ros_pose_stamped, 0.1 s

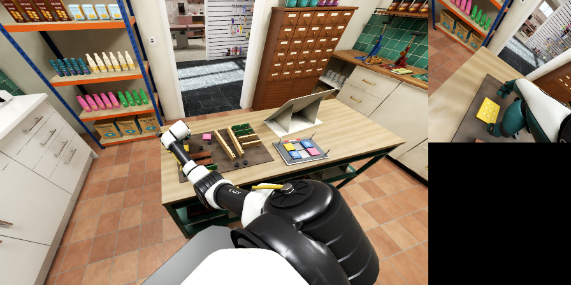R 632 -295 66, 0 0 -100, 87 -50 0, 65, tips 15 6 124, 24 86 125, 6 87 125, -10 40 66, -21 39 60. Base. Head -40 46. Camera 56 -56 693, 53 -45 -72, -64 -77 0
pose: {position: {x: 0.6323, y: -0.2951, z: 0.0659}, orientation: {x: -0.866, y: -0.500, z: 0.000, w: 0.001}}
gripper: {position: 0.0653}
thumb: {thumb_x: 0.0153, thumb_y: 0.0064, thumb_z: 0.1244}
index: {index_x: 0.0239, index_y: 0.0862, index_z: 0.1253}
middle: {middle_x: 0.0064, middle_y: 0.0871, middle_z: 0.1251}
ring: {ring_x: -0.0098, ring_y: 0.0401, ring_z: 0.0659}
little: {little_x: -0.0211, little_y: 0.0387, little_z: 0.0598}
base: {forward: 0.0000, left: 0.0000, turn_left: 0.000}
head: {pan: -0.698, tilt: 0.799}

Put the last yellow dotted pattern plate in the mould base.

pose: {position: {x: 0.6325, y: -0.2939, z: 0.0549}, orientation: {x: -0.866, y: -0.500, z: -0.001, w: 0.000}}
thumb: {thumb_x: 0.0148, thumb_y: 0.0066, thumb_z: 0.1245}
index: {index_x: 0.0240, index_y: 0.0867, index_z: 0.1253}
middle: {middle_x: 0.0064, middle_y: 0.0869, middle_z: 0.1251}
ring: {ring_x: -0.0098, ring_y: 0.0401, ring_z: 0.0658}
little: {little_x: -0.0209, little_y: 0.0386, little_z: 0.0599}
base: {forward: 0.0000, left: 0.0002, turn_left: 0.000}
